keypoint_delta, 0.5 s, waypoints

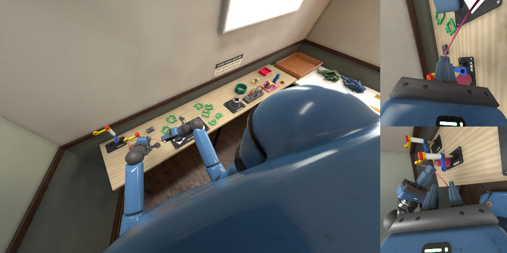R -150 679 368, -82 57 -5, 54 79 29, 28. L -260 700 376, -4 64 77, 3 77 -64, 0. Base. Camera 895, 0 83 56, 100 0 0

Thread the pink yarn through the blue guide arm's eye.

R500499500498497498503504501 L500500500500496502500503497 B500500500
